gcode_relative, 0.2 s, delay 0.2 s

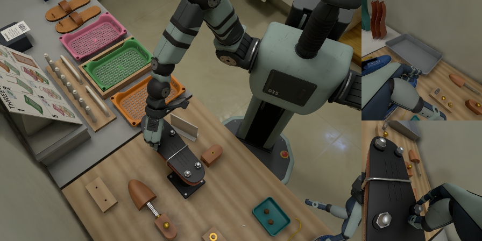R 440 -321 185, -1 -1 -100, 98 20 -1, 15, tips 13 20 105, 14 59 106, 6 37 55, -8 35 49. L 529 156 356, 24 -75 -61, -78 -52 33, 81, tips 13 10 103, 18 -89 104, 3 -89 105, -11 -90 102. Base. Camera 775 -75 1093, -43 -21 -88, -43 90 0

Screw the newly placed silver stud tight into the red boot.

T1 G91 G1 X0.6 Y0.8 Z0.4 A0.1 B-0.1 C21.5 S17.0
T1 M100 (middle) 0.8 -0.8 2.0
T1 M100 (ring) 0.0 0.2 1.3
T2 G91 G1 X0.4 Y0.2 Z-0.2
